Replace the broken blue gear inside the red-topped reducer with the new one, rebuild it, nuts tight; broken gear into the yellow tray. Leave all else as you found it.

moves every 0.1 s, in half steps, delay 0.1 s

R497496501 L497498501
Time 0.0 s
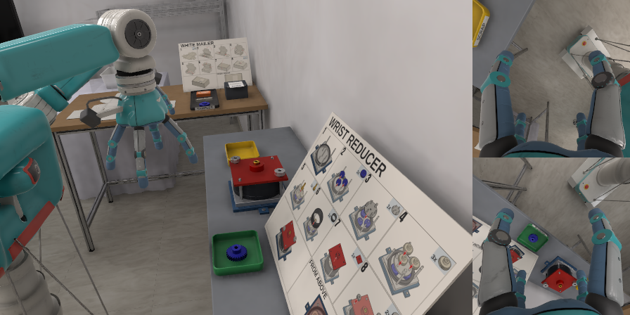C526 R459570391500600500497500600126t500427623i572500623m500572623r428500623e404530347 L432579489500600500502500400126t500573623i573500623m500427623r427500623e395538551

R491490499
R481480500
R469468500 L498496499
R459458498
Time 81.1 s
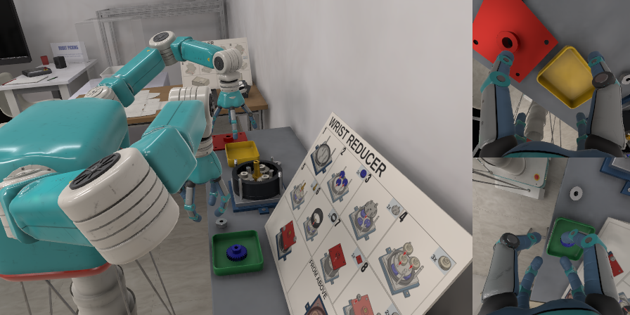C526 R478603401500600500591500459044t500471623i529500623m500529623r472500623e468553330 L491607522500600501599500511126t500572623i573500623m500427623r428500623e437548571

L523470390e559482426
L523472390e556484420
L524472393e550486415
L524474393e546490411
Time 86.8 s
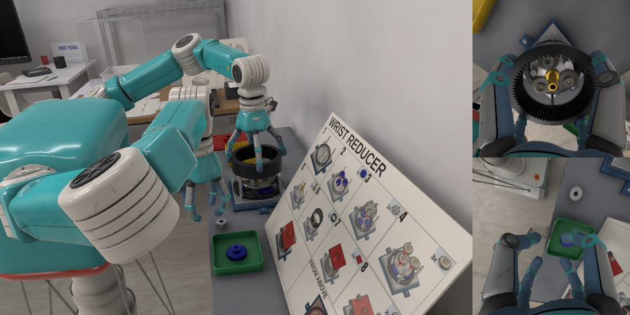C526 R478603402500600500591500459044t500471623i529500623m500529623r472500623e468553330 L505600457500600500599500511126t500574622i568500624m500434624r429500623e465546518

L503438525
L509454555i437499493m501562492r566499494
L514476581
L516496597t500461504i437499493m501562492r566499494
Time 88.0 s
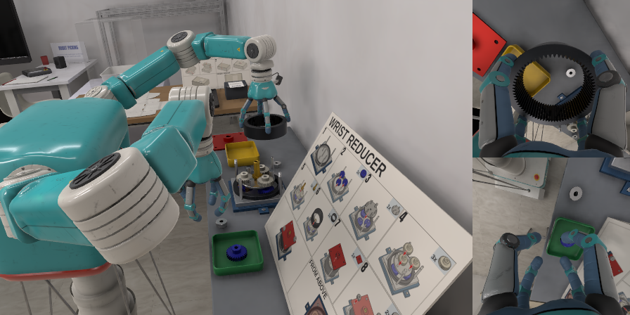C526 R478603402500600500591500459044t500471623i529500623m500529623r472500623e468553330 L515599512500600499599500510126t500574622i568500624m500434624r429500623e455548552

L516520597i437498493m502562492r567498493
L516520597i437498493m502562492r567498493
L516522597i437498493m502562492r567498493
L516532589i437498493m503562492r567498493
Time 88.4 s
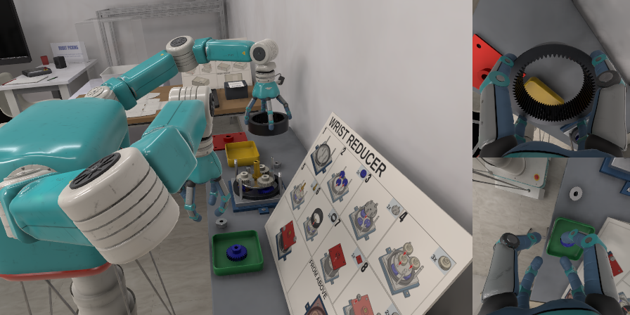C526 R478603402500600500591500459044t500471623i529500623m500529623r472500623e468553330 L519604530500600500599500510126t500574622i568500624m500434624r429500623e452552558

L513544578i437498493m503562492r567498493
L508554552t501461504i437498493m503562492r567498493
L502560523t501461504i437497493m503562492r567497493
L498548503t501461504i437497493m503562492r567497493
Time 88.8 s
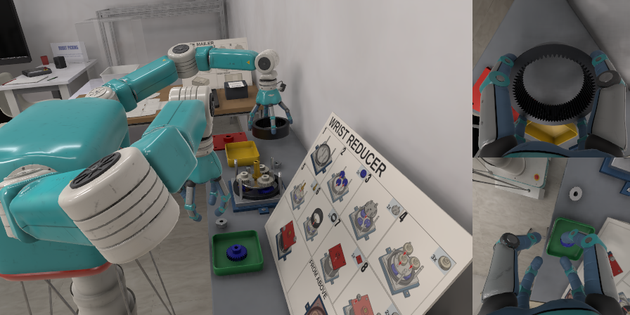C526 R478603402500600500591500459044t500471623i529500623m500529623r472500623e468553330 L521615545500600500599500510126t500574622i568500624m500434624r429500623e451558563

L497532498t501461504i437497493m503562492r567497493
L498512499t501461504i437497493m503562492r567497493
L498500499t501461504i437497493m503562492r567497493
Lt501461504i437497493m503562492r567497493
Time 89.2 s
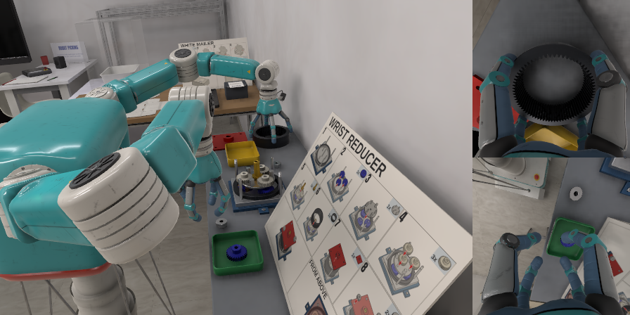C526 R478603401500600500591500459044t500471623i529500623m500529623r472500623e468553330 L521622545500600500599500510126t500574622i568500624m500434624r429500623e451562564

Lt501461504i437497493m503562492r567497493
R499498502t500497500i503500500m500503500r497500500 L498500499t501467505i445497498m503554497r558497498
R507496519500496500500t500489500i511500500m500511500r489500500 Lt500486504i477499504m501523503r525499505
R520496540500490500500t500481500i519500500m500519500r481500500 Lt500501500i501500500m500499500r500500501
R534494568500482500500t500476500i525500500m500525500r475500500 Lt500502500i501500500m500498500r498500500
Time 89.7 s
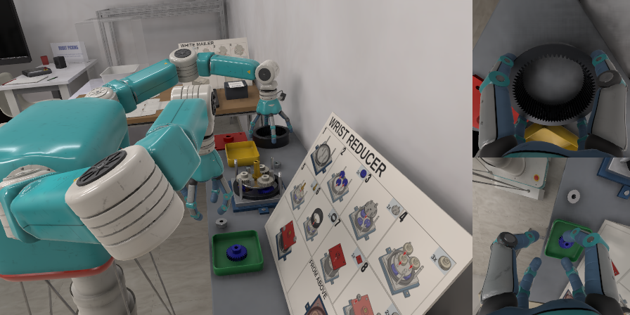C526 R480603404500600500592500461056t500465623i534500623m500534623r466500623e470553332 L521622545500600500599500510126t500574621i569500624m500433624r429500623e452562564

R544492588501474498500t500474500i528500500m500528500r472500500e551500585 Lt500502500i502500500m500498501r498500500
R549492600501472498500t500480500i523500500m500523500r477500500e549498600 Lt500503499i503500500m500497500r498500499
R551492604501472498500t500487499i514500499m500514499 L497496501t500508495i510500495m500489495r491500494
R551494604500472500500 L497480501t500508494i513500492m500486492r488500492
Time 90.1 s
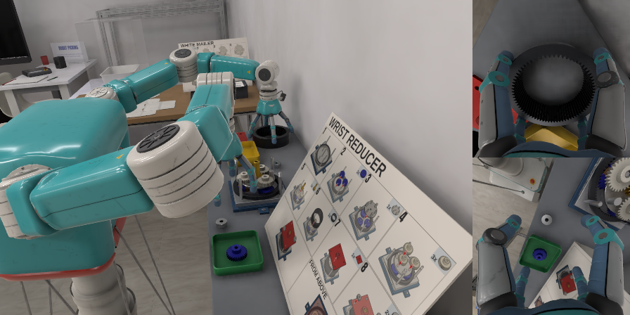C526 R490602424499600500598501479114t500436624i564500624m500564624r436500624e480553350 L521622545500600500599500510126t500578620i573500623m500429624r425500622e451562564

R552494602501472498500 L497460498t500505496i510500494m500489493r492500495
R550494601501472498500 L493442484t500501499i505500497m500494496r497500498
R548496598501472498500 L486434466
R540496581501478498500 L481436444e497462486
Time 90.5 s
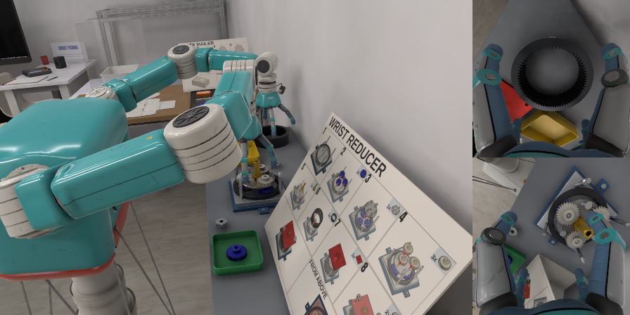C526 R502601449499600500600501503121t500432623i567500623m500567623r433500624e486556380 L520612541501600500599499510126t500585616i584500617m500417617r416500616e450557563

R530496558501484498500 L475448430e499462483
R516496531501492498500 L474462435
L481472451499502502500
L491482473
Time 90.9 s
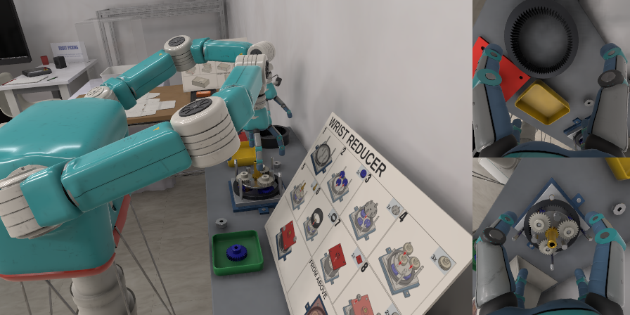C526 R507601457499600500599501510121t500432623i567500623m500567623r433500624e485557390 L516604528500600500600500510126t500584616i584500617m500417617r416500616e450551560

R498496499501500498500
hold
L497498501
R498498499
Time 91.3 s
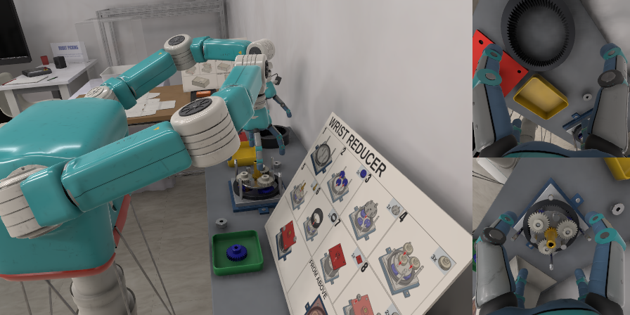C526 R507601457500600500599500510121t500432623i567500623m500567623r433500623e485557389 L515603527500600500600500509126t500584616i584500617m500417617r416500616e451551560

R498516499
R498538499500498500500
R498552499
R498556499
